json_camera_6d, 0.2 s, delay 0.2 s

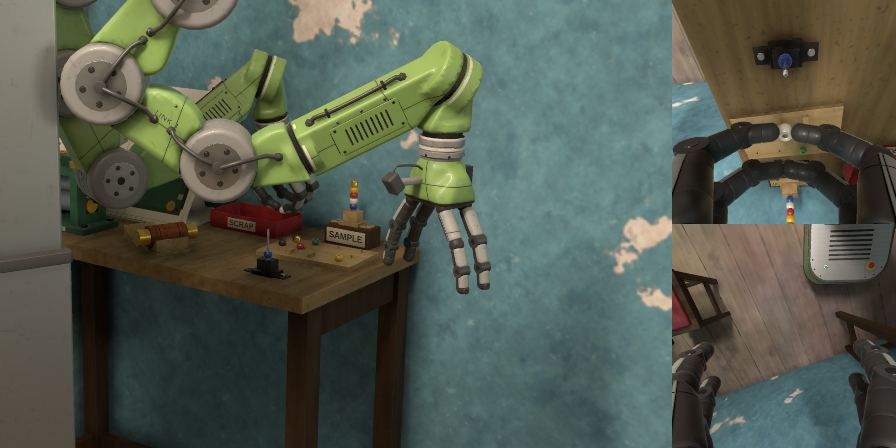R 131 58 1490, -4 97 24, -60 -22 77, 126, tips 18 -74 147, 18 74 147, -18 74 147, -18 -74 147. L -83 -30 2008, 16 87 46, -78 -18 60, 9, tips 18 13 131, 18 -12 131, -18 -6 131, -18 6 131. Base. Camera 1395, 3 -97 -24
{"right": {"position": [0.131, 0.058, 1.490], "rotation": [-0.800, 0.119, -0.588, -0.599, -0.215, 0.771], "gripper": 0.126, "thumb": [0.018, -0.074, 0.147], "index": [0.018, 0.074, 0.147], "middle": [-0.018, 0.074, 0.147], "ring": [-0.018, -0.074, 0.147]}, "left": {"position": [-0.083, -0.030, 2.008], "rotation": [-0.601, 0.458, -0.655, -0.783, -0.175, 0.597], "gripper": 0.009, "thumb": [0.018, 0.013, 0.131], "index": [0.018, -0.012, 0.131], "middle": [-0.018, -0.006, 0.131], "ring": [-0.018, 0.006, 0.131]}, "base": [0.000, 0.000, 0.000]}

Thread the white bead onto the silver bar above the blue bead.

{"right": {"position": [0.132, 0.058, 1.490], "rotation": [-0.800, 0.120, -0.588, -0.599, -0.214, 0.771], "gripper": 0.126, "thumb": [0.018, -0.074, 0.147], "index": [0.018, 0.074, 0.147], "middle": [-0.018, 0.074, 0.147], "ring": [-0.018, -0.074, 0.147]}, "left": {"position": [-0.111, -0.013, 1.980], "rotation": [-0.519, 0.466, -0.716, -0.846, -0.159, 0.509], "gripper": 0.000, "thumb": [0.018, 0.011, 0.130], "index": [0.018, -0.008, 0.129], "middle": [-0.018, -0.003, 0.129], "ring": [-0.018, 0.003, 0.129]}, "base": [0.000, 0.000, 0.000]}
